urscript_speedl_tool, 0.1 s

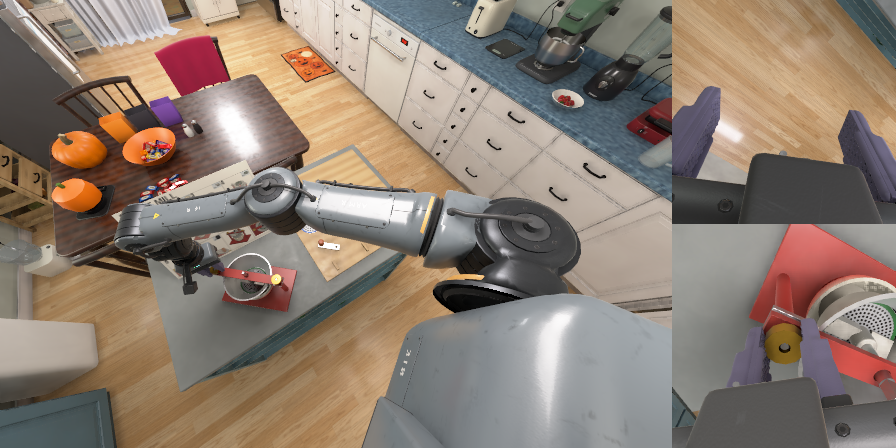R -374 680 188, 0 100 0, 89 0 46, 27. L -369 408 -291, 0 100 0, 45 0 89, 94. Base. Head -63 63. Camera 1739, 0 89 45, 100 0 0

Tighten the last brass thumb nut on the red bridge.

speedl(in_tool([0.002, 0.005, 0.000, 0.02, -0.03, -0.01]), a=5) # right
rq_move(255) # right
speedl(in_tool([0.000, 0.000, 0.000, 0.00, 0.00, 0.00]), a=5) # left
rq_move(0) # left
set_base([0.000, 0.000, 0.00])
set_head([0.00, 0.00])
